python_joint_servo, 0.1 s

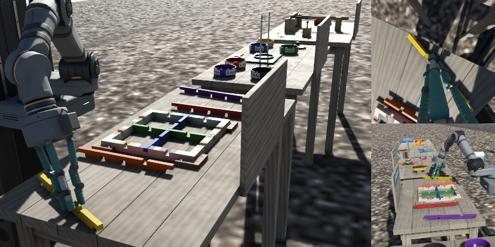R joints -9 74 38 87 15 44 -71, 507 -401 26, 39 -17 -91, -41 -91 0, 25. Torso joints 618. Base. Camera 1056 -982 492, -40 84 -36, 91 42 -2
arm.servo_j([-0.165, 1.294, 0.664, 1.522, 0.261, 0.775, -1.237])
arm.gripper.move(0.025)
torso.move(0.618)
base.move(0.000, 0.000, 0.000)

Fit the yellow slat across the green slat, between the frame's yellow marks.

arm.gripper.move(0.000)
